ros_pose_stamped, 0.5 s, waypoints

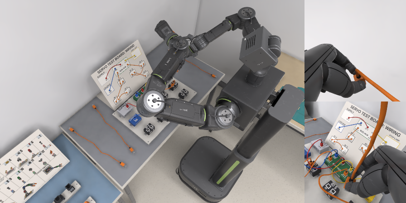R 469 -40 1069, -14 37 -92, 94 35 -1, 1, tips 13 30 105, 13 50 105, 5 37 54, -9 35 48, -18 35 43. L 545 30 1367, 68 -43 -60, -66 -2 -75, 2, tips 13 -29 104, 13 -50 105, 6 -38 53, -9 -35 47, -18 -35 42. Base. Camera -21 725 2067, 37 -40 -84, -75 -66 -2
right_pose: {position: {x: 0.4693, y: -0.0404, z: 1.0692}, orientation: {x: -0.561, y: -0.803, z: -0.111, w: 0.167}}
right_gripper: {position: 0.0012}
right_thumb: {thumb_x: 0.0126, thumb_y: 0.0299, thumb_z: 0.1047}
right_index: {index_x: 0.0131, index_y: 0.0503, index_z: 0.1054}
right_middle: {middle_x: 0.0055, middle_y: 0.0372, middle_z: 0.0536}
right_ring: {ring_x: -0.0087, ring_y: 0.0347, ring_z: 0.0480}
right_little: {little_x: -0.0181, little_y: 0.0345, little_z: 0.0434}
left_pose: {position: {x: 0.5452, y: 0.0300, z: 1.3666}, orientation: {x: -0.572, y: 0.686, z: -0.427, w: 0.141}}
left_gripper: {position: 0.0019}
left_thumb: {thumb_x: 0.0132, thumb_y: -0.0293, thumb_z: 0.1043}
left_index: {index_x: 0.0132, index_y: -0.0497, index_z: 0.1049}
left_middle: {middle_x: 0.0056, middle_y: -0.0379, middle_z: 0.0531}
left_ring: {ring_x: -0.0087, ring_y: -0.0355, ring_z: 0.0470}
left_little: {little_x: -0.0181, little_y: -0.0350, little_z: 0.0424}
base: {forward: 0.0000, left: 0.0000, turn_left: 0.000}

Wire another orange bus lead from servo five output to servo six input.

right_pose: {position: {x: 0.4356, y: -0.0665, z: 1.0417}, orientation: {x: -0.624, y: -0.751, z: -0.140, w: 0.165}}
right_gripper: {position: 0.0000}
right_thumb: {thumb_x: 0.0139, thumb_y: 0.0437, thumb_z: 0.0999}
right_index: {index_x: 0.0154, index_y: 0.0363, index_z: 0.1004}
right_middle: {middle_x: 0.0055, middle_y: 0.0381, middle_z: 0.0527}
right_ring: {ring_x: -0.0086, ring_y: 0.0356, ring_z: 0.0471}
right_little: {little_x: -0.0178, little_y: 0.0345, little_z: 0.0433}
left_pose: {position: {x: 0.5321, y: 0.0969, z: 1.2481}, orientation: {x: -0.631, y: 0.691, z: -0.350, w: 0.046}}
left_gripper: {position: 0.0005}
left_thumb: {thumb_x: 0.0137, thumb_y: -0.0427, thumb_z: 0.0993}
left_index: {index_x: 0.0151, index_y: -0.0379, index_z: 0.1009}
left_ring: {ring_x: -0.0089, ring_y: -0.0357, ring_z: 0.0467}
left_little: {little_x: -0.0178, little_y: -0.0350, little_z: 0.0423}
base: {forward: 0.0000, left: -0.0002, turn_left: 0.000}
